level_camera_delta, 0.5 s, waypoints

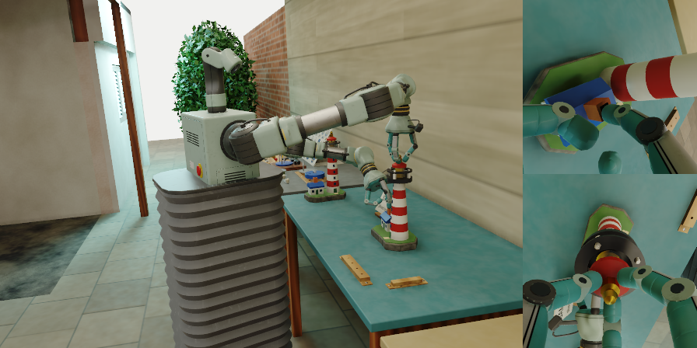R 452 325 1444, -1 100 1, -99 -1 12, 19, tips 0 -17 146, 18 6 146, -13 10 146. L 441 523 1539, 25 66 -71, 22 -75 -62, 9, tips 0 0 147, 16 -10 108, -16 -9 109. Base. Camera 643, -2 23 97, 100 7 0

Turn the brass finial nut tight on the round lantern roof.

R501501499499500500505t500498500i500503500m496500500 L499511501502500501507t499490494i500500500m500500500 B500500500
